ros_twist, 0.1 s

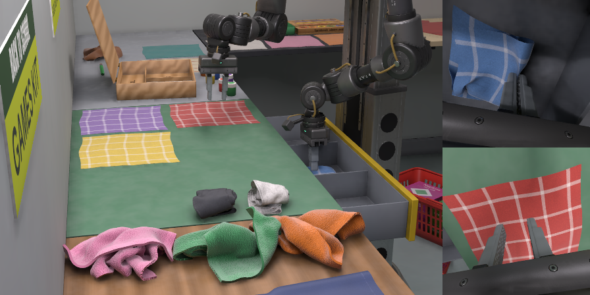R 342 -135 877, 5 -1 -100, 97 -22 5, 33. L 137 102 699, 2 10 -99, -22 -97 -11, 2. Base. Camera 1101 1709 1437, -36 -87 -34, -92 39 -1

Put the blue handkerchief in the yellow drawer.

right_twist: {linear: {x: 0.000, y: 0.000, z: 0.000}, angular: {x: 0.00, y: 0.00, z: 0.00}}
right_gripper: {position: 0.033}
left_twist: {linear: {x: 0.000, y: 0.000, z: 0.000}, angular: {x: 0.00, y: 0.00, z: 0.00}}
left_gripper: {position: 0.000}
cmd_vel: {linear: {x: 0.000, y: 0.000}, angular: {z: 0.00}}
